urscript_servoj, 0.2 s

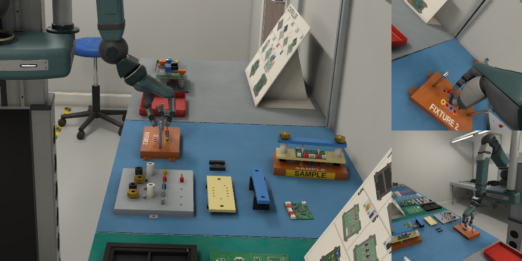R joints -85 41 135 -37 0, 85 438 61, 1 6 -100, 9 99 6, 8, tips 15 30 124, 15 63 126, 6 44 74. Torso joints 748. Base. Camera 1737 320 679, -93 12 -36, 11 99 4
servoj([-1.4795, 0.7129, 2.3586, -0.6371, 0.0000])
rq_move(233)
set_thumb([0.015, 0.030, 0.124])
set_index([0.015, 0.063, 0.126])
set_middle([0.006, 0.044, 0.074])
set_torso([0.748])
set_base([0.000, 0.000, 0.0000])

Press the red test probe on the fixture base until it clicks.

servoj([-1.4808, 0.7229, 2.3566, -0.6457, 0.0011])
rq_move(232)
set_thumb([0.015, 0.029, 0.124])
set_index([0.015, 0.064, 0.125])
